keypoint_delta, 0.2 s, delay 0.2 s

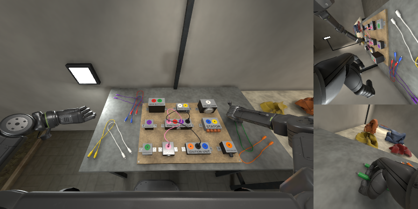R 543 637 412, 4 92 40, 99 0 -10, 7, tips 15 26 90, 15 54 91, 5 36 63, -8 34 56, -18 33 50. L -318 403 290, 16 50 85, -98 0 19, 23, tips 14 -15 90, 13 -64 91, 5 -37 62, -8 -34 56, -18 -33 50. Base. Head 0 50. Camera 621, 0 77 64, 100 0 0

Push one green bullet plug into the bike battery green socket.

R500500500506500499494500501t500503500i500496500m499500500r500500499l500500500 L500500500496500501505500499t500500500i500500500m500500500r500500500l500500500 E499500
